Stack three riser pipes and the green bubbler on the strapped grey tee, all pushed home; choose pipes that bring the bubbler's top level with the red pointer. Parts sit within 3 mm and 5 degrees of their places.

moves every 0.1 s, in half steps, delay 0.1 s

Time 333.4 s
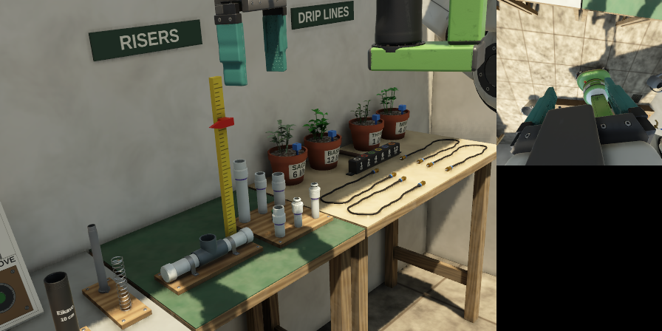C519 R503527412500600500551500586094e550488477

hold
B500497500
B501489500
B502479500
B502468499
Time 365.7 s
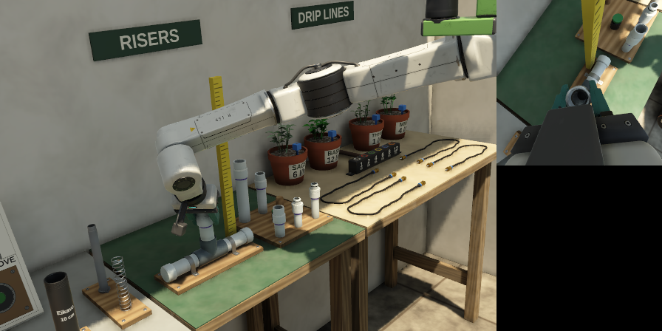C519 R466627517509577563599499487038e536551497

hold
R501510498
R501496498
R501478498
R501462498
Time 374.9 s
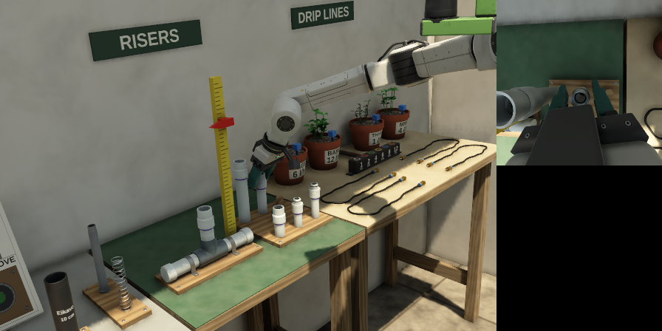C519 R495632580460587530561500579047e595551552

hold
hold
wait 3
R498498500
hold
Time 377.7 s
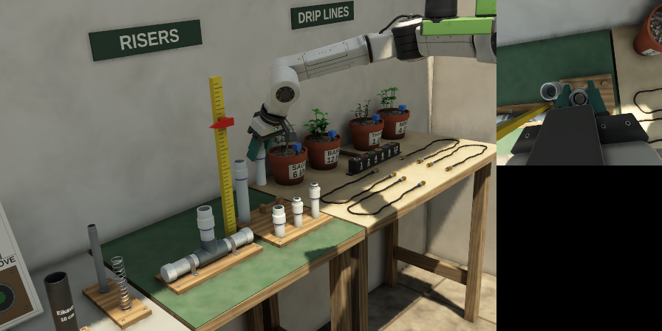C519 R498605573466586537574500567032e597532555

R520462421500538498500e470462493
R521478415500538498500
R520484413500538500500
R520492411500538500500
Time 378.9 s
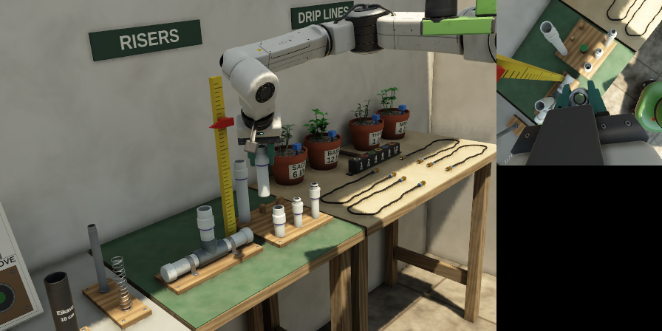C519 R499595520504587550600500492032e560528536

R412490457500528500500
R402490484500518500500
R401490509500510502500e435474417
R413496525
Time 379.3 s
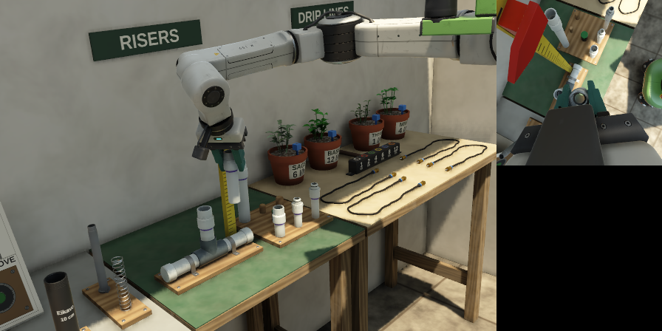C519 R480593513514587548596499474032e543527518

R430500527
R458510520
R479512513
R492510508
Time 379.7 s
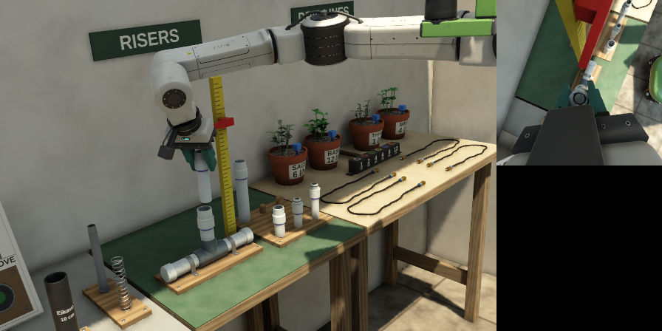C519 R467594517513587548596500473032e538528509

hold
R498500500
hold
R500500500
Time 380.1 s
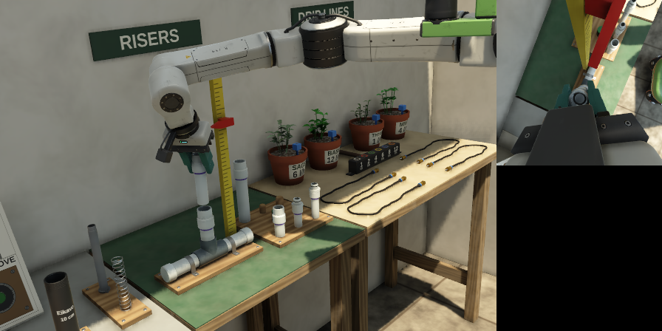C519 R466595518513587548596501473032e538528509

hold
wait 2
R502508500
R504516499
R502522500
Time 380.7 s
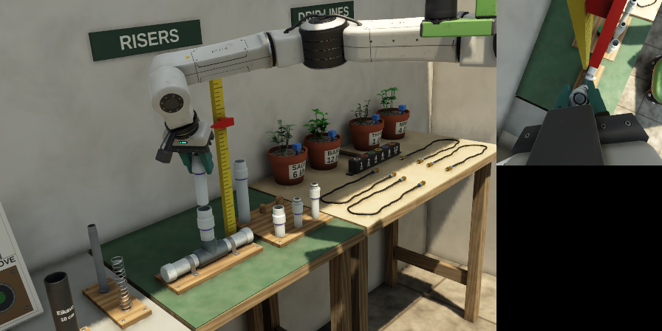C519 R467596518513587548596501473032e538529509

R500520500
R502522500
R502524500
R500520500
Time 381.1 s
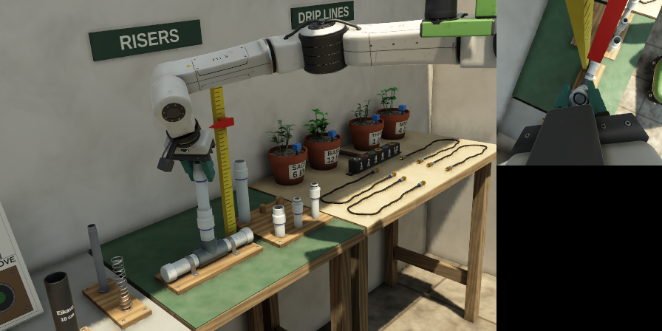C519 R467601517513587548596501473032e538532508

R500512500
R500508500
hold
hold
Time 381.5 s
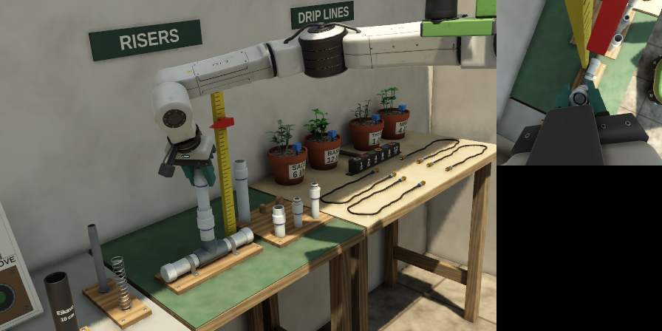C519 R467603518513587548596500473032e537533508

R502516500
R502524500
R500532500
R500538502
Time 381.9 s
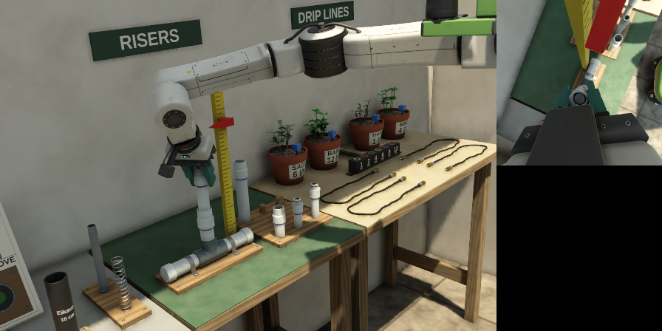C519 R467603517513586549596500473032e537533507

hold
R502534501
R502522501
R502508501
R502500501
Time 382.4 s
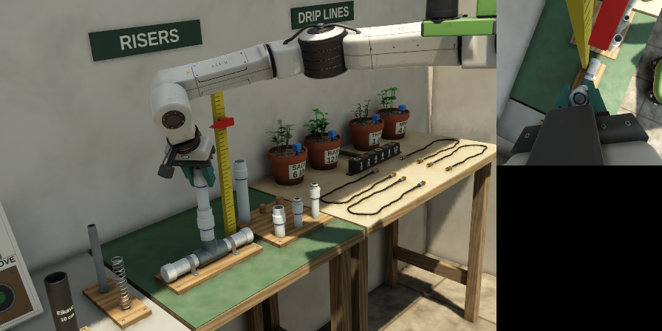C519 R467603517513586549596500473032e537533507

R502494501
hold
hold
R500494500498500500513
hold
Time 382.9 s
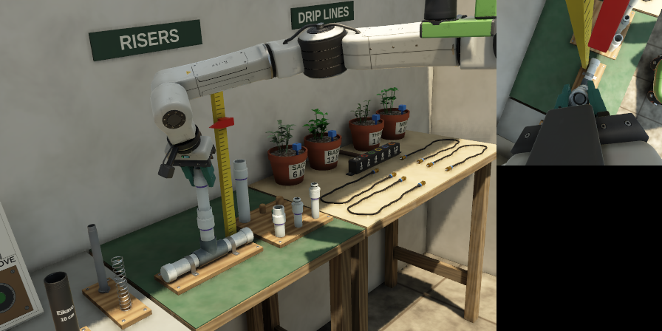C519 R467603517513586548596500473032e537533507

hold
R502494500
hold
hold
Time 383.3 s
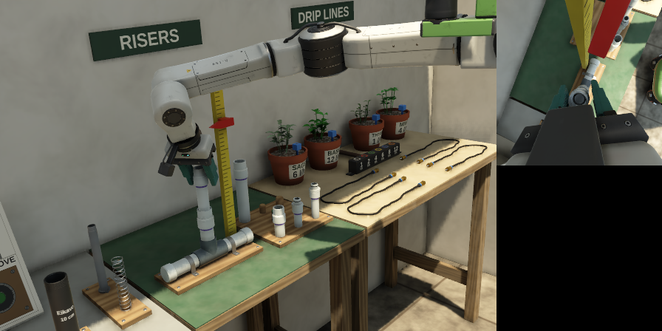C519 R467602518513587548596500473045e538532508

R498492490
R494478475
R496464456
R502452440
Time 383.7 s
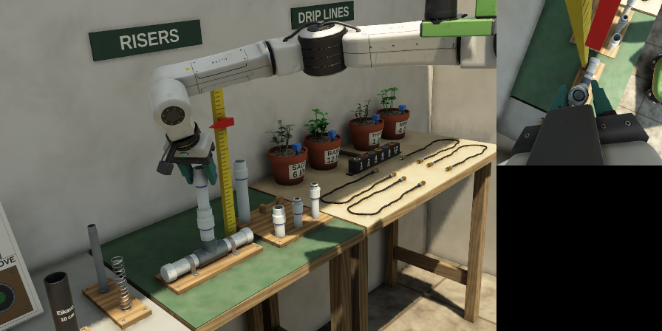C519 R466599514513587548596500473045e536530506

R526462446500496500500
R562486469498490499500
R582512499493482497500
R578524518489474496500
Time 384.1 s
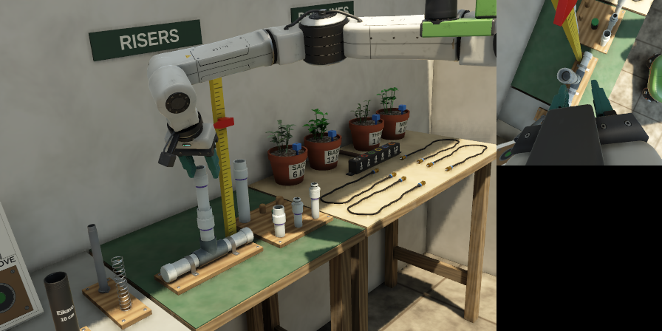C519 R474594505511587547598500478045e542525516

R570528527486468495500
R563530532486466495500
R560530535487468497500
R556530536487468497500
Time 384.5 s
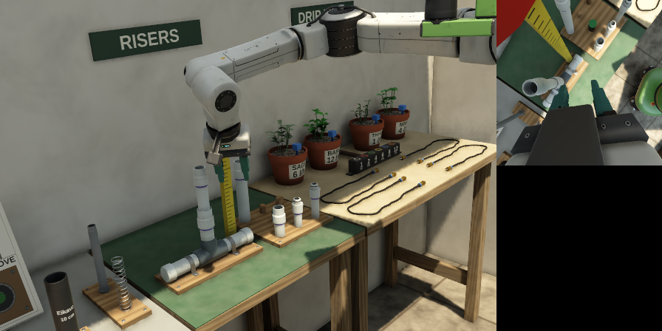C519 R488600511502591541600497502045e556526532

R552528539486466495500e572518561
R551526541486466495500e575520558
R549528544485468495500e576514552
R546528547487468497500e577512547
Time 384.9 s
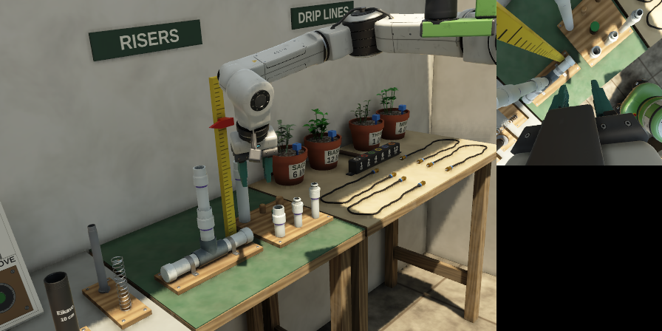C519 R500606519496595532596495526045e571529545

R543528549487468497500
R543526549487468497500
R541526552487466497500
R538528555487466497500
